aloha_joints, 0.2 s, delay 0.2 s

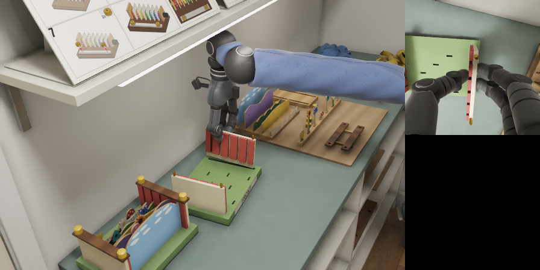R joints 34 23 13 63 49 -102 56, 828 -723 951, 5 -5 -100, -61 -79 1, 8, tips 0 -16 176, 15 15 178, -15 15 178. Torso joints 943. Base. Camera 1037 319 1595, -12 -84 -52, -98 19 -7
[0.600, 0.398, 0.221, 1.098, 0.850, -1.786, 0.986, 0.06, 0.000, -0.016, 0.176, 0.015, 0.015, 0.178, -0.015, 0.015, 0.178, 0.943, 0.000, 0.000, 0.000]

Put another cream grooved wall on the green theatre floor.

[0.597, 0.392, 0.229, 1.090, 0.849, -1.774, 0.983, 0.00, 0.000, -0.004, 0.171, 0.015, 0.004, 0.174, -0.015, 0.003, 0.173, 0.943, 0.000, 0.000, 0.000]
